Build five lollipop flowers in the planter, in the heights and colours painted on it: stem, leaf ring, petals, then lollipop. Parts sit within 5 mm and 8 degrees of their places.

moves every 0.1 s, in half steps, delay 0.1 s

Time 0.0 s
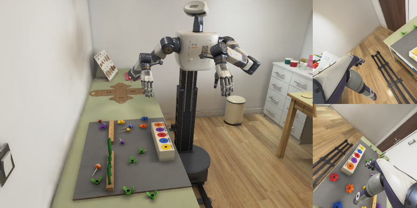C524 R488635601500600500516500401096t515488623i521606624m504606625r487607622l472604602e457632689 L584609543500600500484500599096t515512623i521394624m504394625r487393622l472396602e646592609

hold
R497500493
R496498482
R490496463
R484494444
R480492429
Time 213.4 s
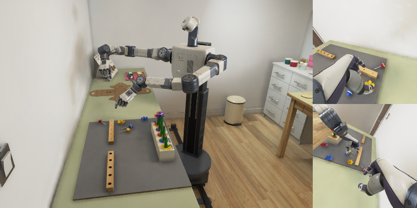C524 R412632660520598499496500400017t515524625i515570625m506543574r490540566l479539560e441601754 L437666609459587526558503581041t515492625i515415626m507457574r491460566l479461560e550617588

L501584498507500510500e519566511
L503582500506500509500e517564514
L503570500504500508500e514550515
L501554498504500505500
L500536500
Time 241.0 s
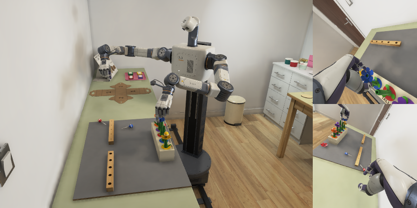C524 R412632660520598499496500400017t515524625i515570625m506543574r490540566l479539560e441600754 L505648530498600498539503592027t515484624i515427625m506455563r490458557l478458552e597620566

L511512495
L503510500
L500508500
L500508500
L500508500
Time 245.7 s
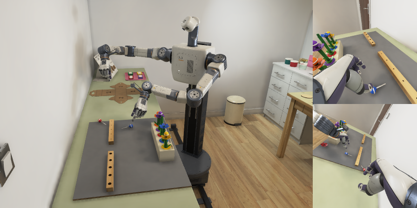C524 R412632660520598499496500400017t515524625i515570625m506543574r490540566l479539560e441600754 L460676589449586490481501598034t515488624i515420625m506456574r490460566l479461560e559643593

L487554528500490510500e483504520
L495538511501494506500
L499526504
L500516500
L500510500
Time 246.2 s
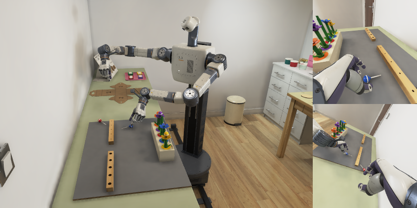C524 R412632660520598499496500400017t515524625i515570625m506543574r490540566l479539560e441600754 L457687594445582485475500597034t515488624i515420625m506456574r490460566l479461560e555644598

hold
hold
hold
L500504500496500499500t500495500i500505500
L500510500493502500500
L500516500494502498500t500495500i500505500
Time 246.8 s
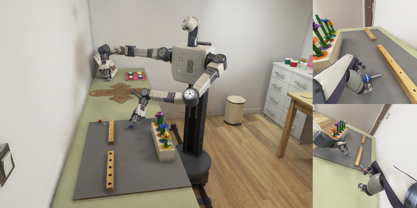C524 R412632660520598499496500400017t515524625i515570625m506543574r490540566l479539560e441600754 L457689594445582484475502597031t515485624i515422625m506456574r490460566l479461560e555644599

L500520500t500496500i500505500
L500524500t500496500i500505500
L500524500t500496500i500505500
L500516500t500496500i500505500
L500508500t500496500i500505500
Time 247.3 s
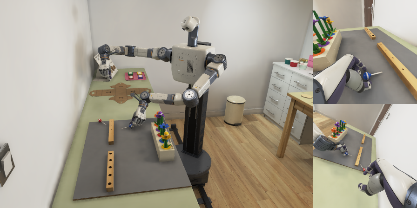C524 R412632660520598499496500400017t515524625i515570625m506543574r490540566l479539560e441600754 L457694594445582483476504597021t515479624i515429626m506456574r490460566l479461560e555646601

Lt500496500i500505500
Lt500496500i500506500
Lt500496500i500506500
Lt499496500i500506500
Lt500498499i500503499
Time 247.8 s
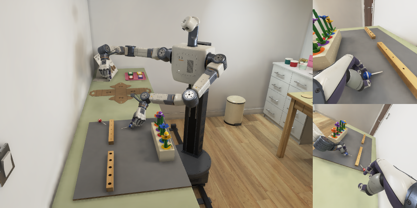C524 R412632660520598499496500400017t515524625i515570625m506543574r490540566l479539560e441600754 L457695594445582483476504597013t515474625i515436626m506456574r490460566l479461560e555647601

Lt500494498i501507497m500500498r500500499l500500499
L500502500t501492498i501508497m500500497r500500497l501500497
Lt501491498
L500500500m500500497r500500497l501500497
L500494500m500500497r500500497l500500498
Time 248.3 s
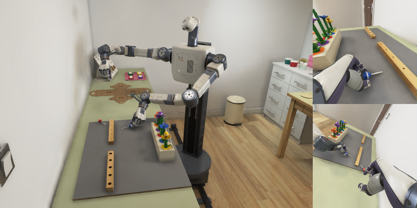C524 R412632660520598499496500400017t515524625i515570625m506543574r490540566l479539560e441600754 L457695594445582483476504597012t515474624i515438625m506456572r490460563l479461557e555647601

L500486500m500500497l500500498
L500470500501506496500m500500497r500500497l500500498e501482481
L500452497501514491500e502472470
L499430494503524485500m500500497r499499497l500499498e505460459
L498414496504532481500e504446454
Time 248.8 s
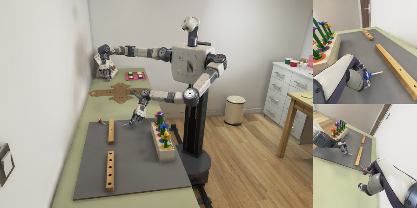C524 R412632660520598499496500400017t515524625i515570625m506543574r490540566l479539560e441600754 L457687594448584487482504598012t515474624i515437625m507456567r491460559l479461554e555644598

L498398496500538476500m500500497e496414443
L499386494498544472500m500499498r500499499l500499499e495404445
L501382491498548469500e500414456
L503382490496550468500
L506386485492552467500
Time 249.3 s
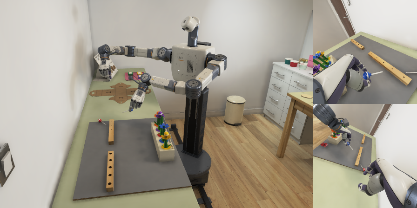C524 R412632660520598499496500400017t515524625i515570625m506543574r490540566l479539560e441601754 L458660593468595503520504598012t515474624i515437625m507455564r490458557l478459552e555624585

L511388478489552467500
L522396466485552469500
L532404456482552470500e527420470
L543420444481552472500
L551434436477552474500
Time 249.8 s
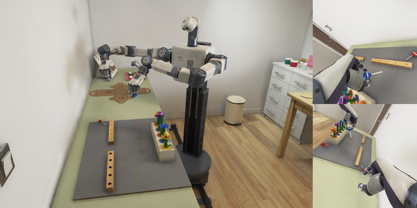C524 R412633660520598499496500400017t515524625i515570625m506543574r490540566l479539560e441601754 L464633585497600499563503578012t515474624i515437625m507455564r490458557l478459552e558604578

L556450429475552477500
L561462426474552479500
L567474420471554482500
L570482420469554485500e587486464
L571490418469552488500e598494467
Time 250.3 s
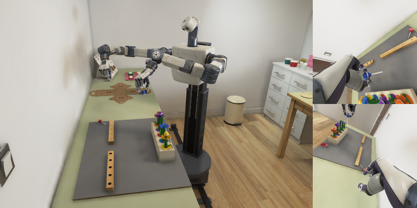C524 R411632660520598499496500400017t515524625i515570625m506543574r490540566l479539560e441601754 L480622565510596473592502540012t515474624i515437625m507455564r490458557l478459552e575595569

L574494415468550489500e604502472
Re500500500 L576502414467550494500e612512477
L576510414468550497500e612520485
L575520416468548499500e612528492
L570528420469544502500e610528501
